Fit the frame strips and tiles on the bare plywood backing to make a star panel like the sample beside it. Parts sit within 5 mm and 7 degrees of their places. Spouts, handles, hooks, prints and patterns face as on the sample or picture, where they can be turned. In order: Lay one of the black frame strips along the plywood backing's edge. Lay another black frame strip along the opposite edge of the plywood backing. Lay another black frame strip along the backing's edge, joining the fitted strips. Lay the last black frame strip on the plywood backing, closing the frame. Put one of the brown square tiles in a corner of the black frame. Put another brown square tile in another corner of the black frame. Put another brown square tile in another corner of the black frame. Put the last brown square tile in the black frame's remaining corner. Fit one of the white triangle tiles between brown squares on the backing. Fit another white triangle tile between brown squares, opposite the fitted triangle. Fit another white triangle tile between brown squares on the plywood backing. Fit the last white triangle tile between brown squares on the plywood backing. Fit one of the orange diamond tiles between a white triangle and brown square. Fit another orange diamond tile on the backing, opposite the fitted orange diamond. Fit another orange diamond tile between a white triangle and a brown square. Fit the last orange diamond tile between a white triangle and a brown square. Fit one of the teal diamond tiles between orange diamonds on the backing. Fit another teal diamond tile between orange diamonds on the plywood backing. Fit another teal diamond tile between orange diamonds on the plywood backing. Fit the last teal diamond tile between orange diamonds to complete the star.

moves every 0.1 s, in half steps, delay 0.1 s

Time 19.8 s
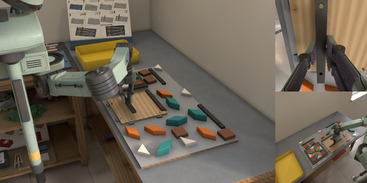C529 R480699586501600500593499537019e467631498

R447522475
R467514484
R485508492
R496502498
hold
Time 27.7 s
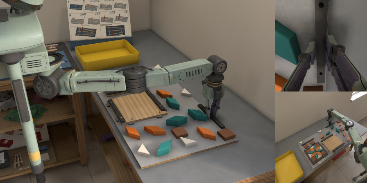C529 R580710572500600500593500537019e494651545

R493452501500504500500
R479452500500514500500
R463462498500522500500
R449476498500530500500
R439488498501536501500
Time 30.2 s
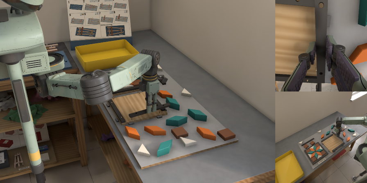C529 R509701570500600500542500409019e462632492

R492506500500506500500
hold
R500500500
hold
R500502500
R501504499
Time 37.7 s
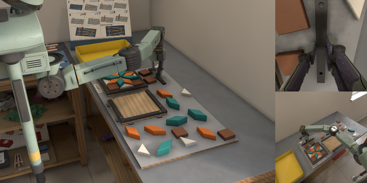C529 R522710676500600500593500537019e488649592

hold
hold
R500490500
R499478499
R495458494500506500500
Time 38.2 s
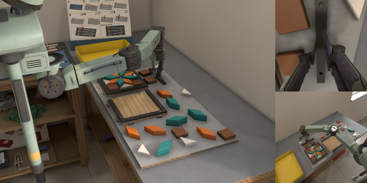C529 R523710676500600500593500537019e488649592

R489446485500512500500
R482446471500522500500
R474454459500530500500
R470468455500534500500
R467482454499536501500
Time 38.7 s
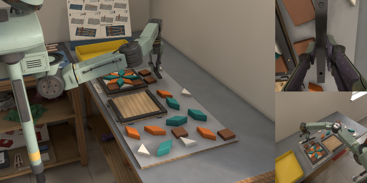C529 R519697670501600500597499522019e489642584

R467492452500538503500
R467498452500536503500
R466500450499536501500
R464500452500538500500
R464500452500538500500
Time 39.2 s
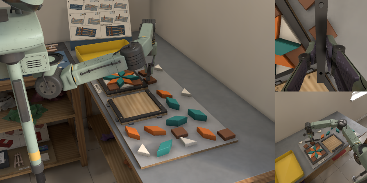C529 R510695657500600500599500489019e492637568

R467500452500536503500
R467500452500536503500
R467500452499538501500
R467500452499538501500
R467500452500536500500
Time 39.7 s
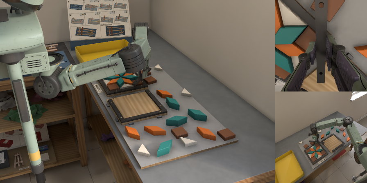C529 R500695643500600500589500455019e491633553

R467500452500536500500e491490451
R467500452499538501500
R467502452500536503500e490498453
R464502452500536500500e495518450
R467510452500538500500e495520453
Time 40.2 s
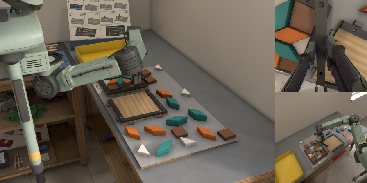C529 R491695630500600500569500427019e488629540

R468520453499536501500
R470530457499532501500
R475534463499528501500
R483528475501520501500
R488518484501512501500
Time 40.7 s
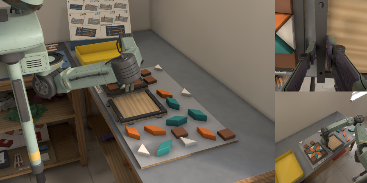C529 R483700618500600500542500409019e486632528

R493508493500506500500
hold
hold
hold
R501502499
R501506499
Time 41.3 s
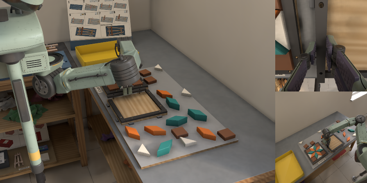C529 R481703616500600500537500407019e485632526

R500510500
R500510500
R500510500
R500510500
R500514500
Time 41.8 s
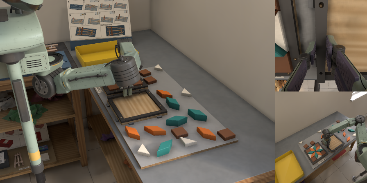C529 R482705616500600500537500407019e486633526

R500520500
R500522500
R500524500
R501524499498498504500
R501526499
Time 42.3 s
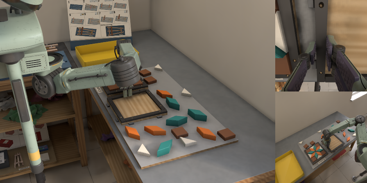C529 R481706616501600501536500407019e486633526

R501528499
hold
hold
hold
R501528499
R501532499
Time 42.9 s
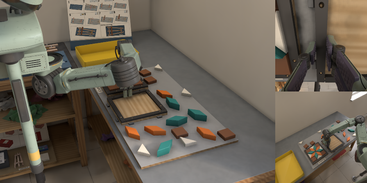C529 R481706616500600500537500407019e486634526

R501534499
R501536499
R500534500
R500534500
hold
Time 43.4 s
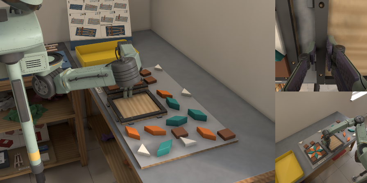C529 R482708616500600499537499407018e487634527

hold
R500518500
R500502500501500501510
R500500500501500501509
hold
hold
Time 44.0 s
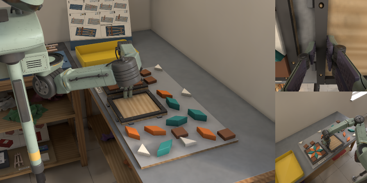C529 R482708616500600499537499407023e486634527

R500500500
hold
hold
R500490500
R500478500
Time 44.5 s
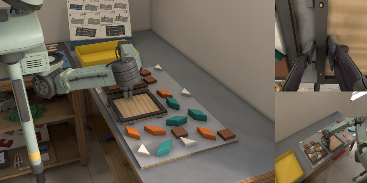C529 R481708616500600500537500407027e486634527

R500476500
R500482500500500500480
R503488500
hold
R500502500
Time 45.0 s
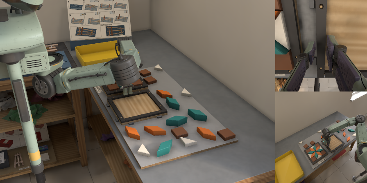C529 R482702616500600500537500407019e485632526

R500506500
R500508500
R500510500
R500512500
R500512500
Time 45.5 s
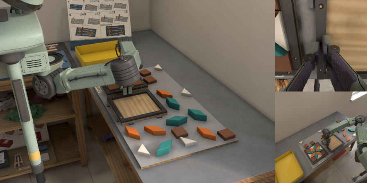C529 R482704616500600500537500407005e486632526

R500514500
R500516500
R500520500
R500526500
R500532500
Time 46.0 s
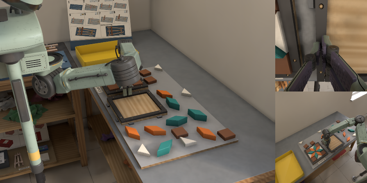C529 R482706616500600500537500407003e486633527

R500536500
R500538500
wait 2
R500524500
R500512500
R500498500
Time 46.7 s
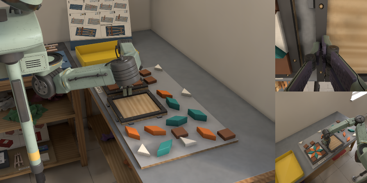C529 R482706616500600500537500407003e486633527

R499488499
R500488500
R500494500
hold
hold
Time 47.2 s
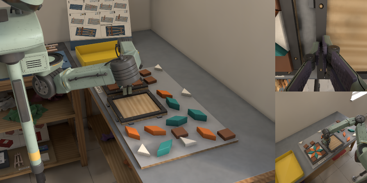C529 R482704616500600500537500407005e485632526

R509492510500498500540
R517482525500498500540
R530472545500496500540
R544466563500494500540
R552470575500492500540
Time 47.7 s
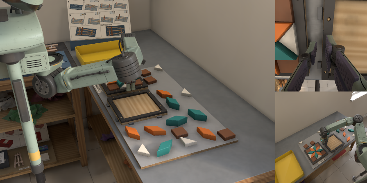C529 R488698625500600500540500408026e488631535

R553480576500492500540
R554490578501492499534
R556496579501492499500
R556502579501492499500
R553504576500494497500
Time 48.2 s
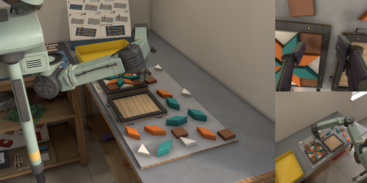C529 R501695644499600500546500411066e491632552

R549508572500494497500
R542512562501494499500
R530514543501496499500
R520510525
R509506510
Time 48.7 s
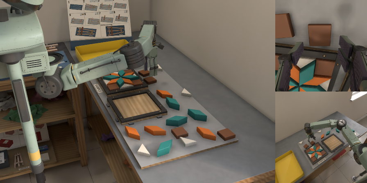C529 R512697660499600499550500413069e491637571

hold
hold
R500500500
R500502500
R499510501
R499520501500498500500
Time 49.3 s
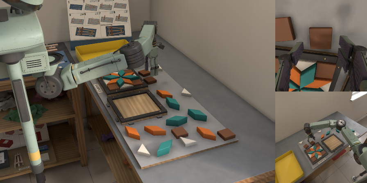C529 R513698661500600500550500413069e491637573

R500530500
R500536500
R500532500
R500526500500500500490
R500516500
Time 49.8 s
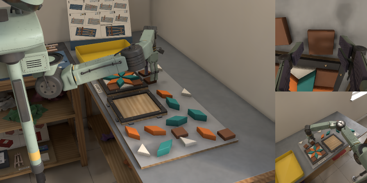C529 R512706661500600500551500414069e492641573

R500510500
hold
hold
R500500500500500500487
hold
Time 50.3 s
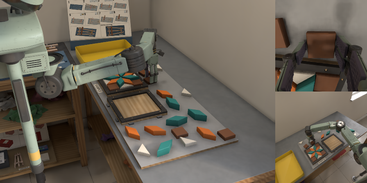C529 R512708661500600500551500414059e492642573

hold
hold
hold
hold
hold
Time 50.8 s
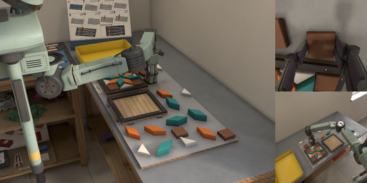C529 R512708661500600500551500414054e492642573

hold
R500490500500500500490
R500478500
R500460497
R498448491500502500500
R494450470500504500500
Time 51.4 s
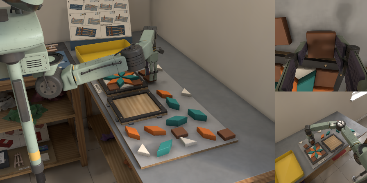C529 R512703661500600500551500414053e492640572

R487458447500504500500e501480445
R484472426500506500500
R482482414499508501500
R480492410499508501500
R480500407499508501500
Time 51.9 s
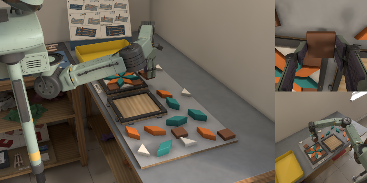C529 R509694646501600500546500411053e492634556

R482510408500508503500
R482518408500510503500
R483526418499508501500
R484530431499506501500
R490526453499504501500
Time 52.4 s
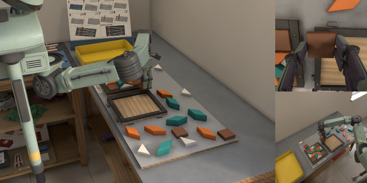C529 R504697621500600500539500408053e488633532

R493518469500504500500
R498508486
R499502496
hold
hold
R501502501
